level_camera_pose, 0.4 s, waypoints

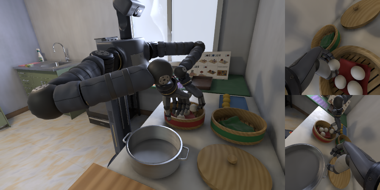R 92 300 487, 0 100 0, 62 0 79, 35, tips 15 22 124, 21 72 125, 4 72 125, -12 73 122, -28 74 109. L 267 427 757, -4 100 3, -79 -5 62, 41, tips 15 -18 125, 21 -73 126, 4 -75 125, -12 -68 122, -28 -90 109. Base. Camera 521, -3 39 92, 100 8 0
R523575372500600500562500579035t500500500i500500500m500500500r500500500l500500500 L567607439496600503421495562041t500500500i500500500m500500500r500500500l500500500 B500500500

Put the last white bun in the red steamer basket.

Rr500499500l500499500 L563620439496600503421495561037t500498500i500501500m500501500
